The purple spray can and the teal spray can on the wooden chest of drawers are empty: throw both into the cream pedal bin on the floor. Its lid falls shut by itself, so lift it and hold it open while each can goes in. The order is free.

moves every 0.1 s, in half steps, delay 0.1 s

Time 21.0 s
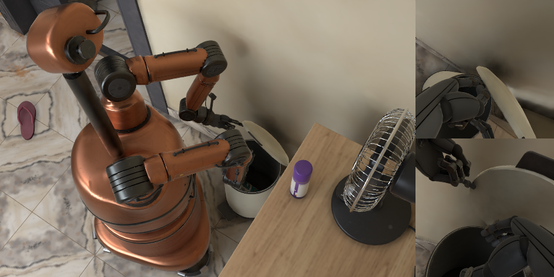C563 R487958459471589536575497566058t513504605i518575605m503575605r490575602e484846416 L489939484589504454482411458000t527434579i524408602m504467554r492468549e468844498

R488412458494510503500t500494500i500506500m500506500r500507500
R494410463496514504500t500490500i500508500m500510500r500510500e509406503
R503408472500518503500i500508500e500406506
R514402477501524501500i500505500e497406497
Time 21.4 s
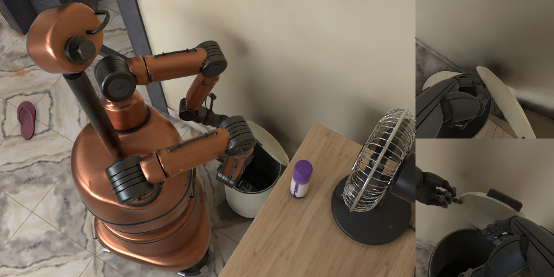C563 R486938450472589537581501558072t512497605i518581606m503581606r490582602e488825416 L489939484589504454482411458000t527434579i524408602m504467554r492468549e468844498

R523400483503528500500e491404494
R527396487504532499500e477402509
R528398491506534500500e470402507
R530396493506534500500e469400492
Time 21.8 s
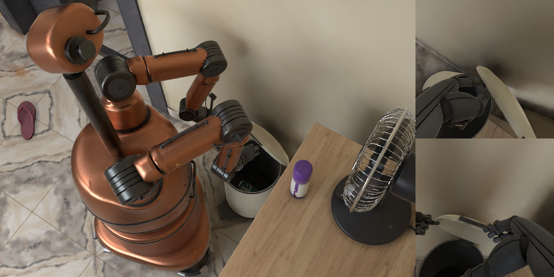C563 R492916447482588544592500539078t512494605i518585606m503584606r490584602e485804416 L489939484589504454482411458000t527434579i524408602m504467554r492468549e468844498

R530398490506532500500e456400499 Li501500501
R525408491503530500500e421414554
R524414496503528500500e392430595 Li501500500
R525410497504530499500e379442591 Li501499500
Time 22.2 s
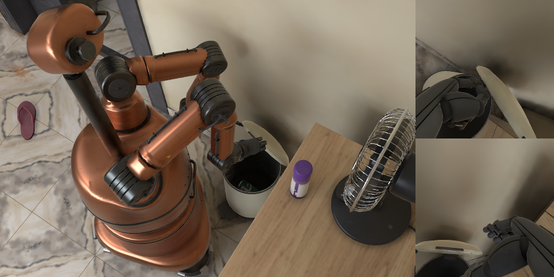C563 R499893445494586550599499514078t512494605i518584606m503584606r490585602e468780426 L489938484589504454482411458000t527434579i524408603m504467554r492468549e468844498

R530402493506532497500e379442563
R530398493506534497500e388440530
R530396493504534499500e398438506 Li500501500
R530396493504534499500e407440489 Li500500499
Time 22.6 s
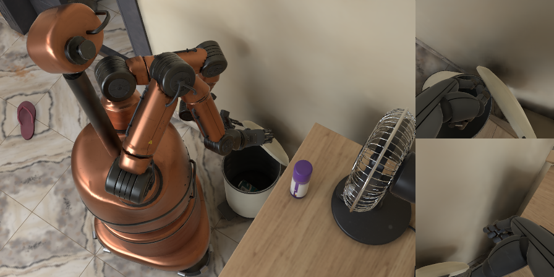C563 R505874444507584553600497491078t512494605i518584606m503584606r490585602e449770433 L489938484589504454482411458000t527434579i525407603m504467554r492468549e468844498

R530398493504534499500e411448482 Li500501500
R530396493506534500500e414460482 Li500499499
R530396493506534500500e421468483
R531396494504534499500e432472478 Li500500499
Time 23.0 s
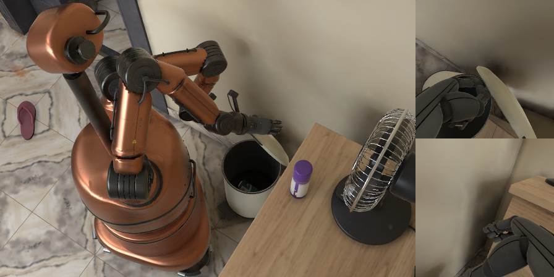C563 R513848442522582553593498463078t512494605i518584606m503584606r490585602e426757429 L489938484589504454482411458000t527434579i524407602m504467554r492468549e468844498

R531396494504534499500e448474471
R530398493504534499500
R530396493504536499500 Li500501500
R525404483503534500500e493472442
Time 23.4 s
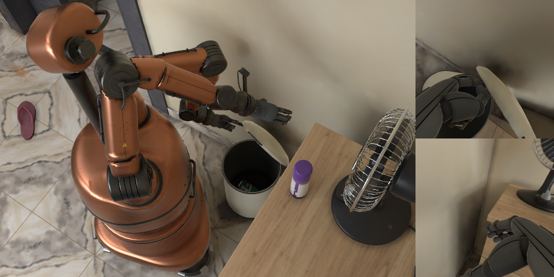C563 R519828441535580549582499443078t512494605i518584606m503584606r490585602e418752423 L489938484589504454482411458000t527434579i524407601m504467554r492468549e468844498

R518416470503530500500e501472436
R510434448501524499500e494478443 Li500502500
R495456425501520499500 Li500502501
R485470410501516499500
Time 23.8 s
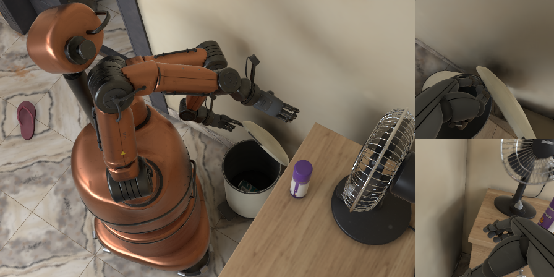C563 R522810429545579542568500426078t512494605i518584606m503584606r490585602e415745407 L489939484589504454482411458000t527434579i524409601m504467554r492468549e468844498

R482478401500514500500 Li500500501
R481482397499514501500e471490452 Li500501501
R480484398500512500500e467492456 Li500499500
R478482400500512500500e469494455
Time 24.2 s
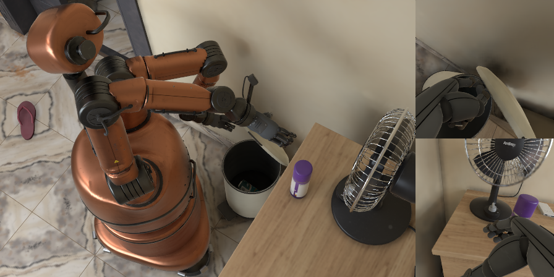C563 R518806407549579537560500420078t512494605i518584606m503584606r490585602e409743396 L489939484589504454482411458000t527434579i524409602m504467554r492468549e468844498

R481482397500514500500e470498459 Li501498499
R481482397500514500500e470500468
R480482398499514501500e473500470
R481480403497514500500 Li501499500
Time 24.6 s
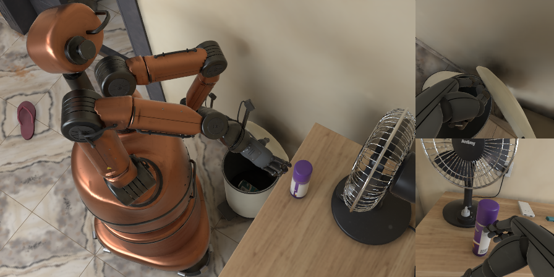C563 R514802387552578533553501415078t512494605i518584606m503584606r490585602e404743389 L489938484589504454482411458000t527434579i524408602m504467554r492468549e468844498

R483484407500512500500e480504483
R485486427500510500500e486504492
R490488451e493502496
R494492472499504499500e496500499
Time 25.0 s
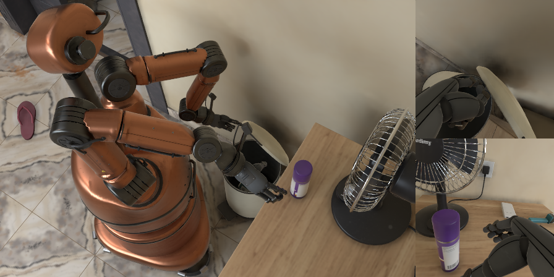C563 R511799368555579528546500411078t512494605i518584606m503584606r490585602e399743384 L489938484589504454482411458000t527434579i524407602m504467554r492468549e468844498

hold
hold
R500500500
hold
R504502501t500502501r500497500 Li500501500
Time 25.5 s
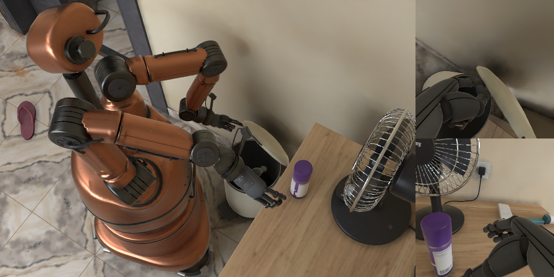C563 R510799367555578528545500411078t512494605i518584606m503584606r490585602e399743384 L489939484589504454482411458000t527434579i524407602m504467554r492468549e468844498

R513506507t500509502i500496501m500498500
R527514513t500503501i500499500m500499500r500497500
R541524521t500509502i500495501m500497500
R550526524t500505499i500492499m500496500r500495500
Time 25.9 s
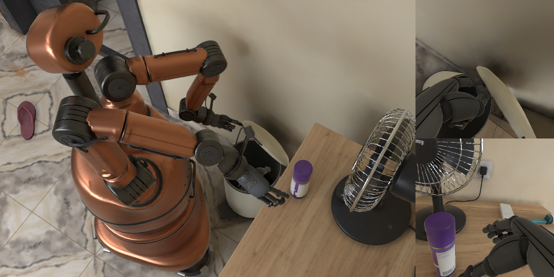C563 R515801369555579527545500411071t513499606i518582606m503583605r490582602e406742387 L489938484589504454482411458000t527434579i524408602m504467554r492468549e468844498

R551524525m500496500
R545520522i500500499m500495500r500495500
R540514520t500497499i500500499m500495500r500497500
R531506517t500500499m500495500
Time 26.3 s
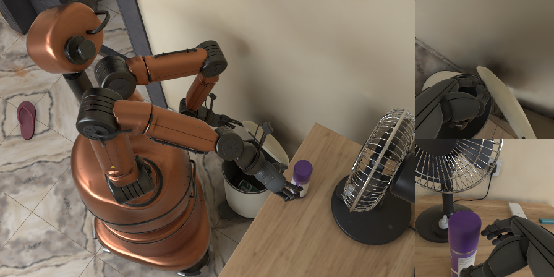C563 R524806374555579527545500411060t513504605i518575605m503579605r490577602e415742390 L489939484589505454482411458000t527434579i524408602m504467554r492468549e468844498

R520504511t500503500i500494500m500499500
R511502506t500501500i500499501m500499500
hold
Ri500502500
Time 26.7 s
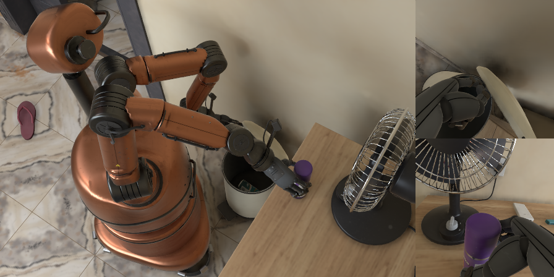C563 R529807376555579527545500411056t513505605i518573605m503576605r490575602e421742391 L489939484589504454482411458000t527434579i524408602m504467554r492468549e468844498

Rt500504500i500495500m500494500r500494500
Rt500510500i500491500m500488500r500488500
Ri500489500m500488500r500488500
Rt500509500i500490500m500495500r500495500
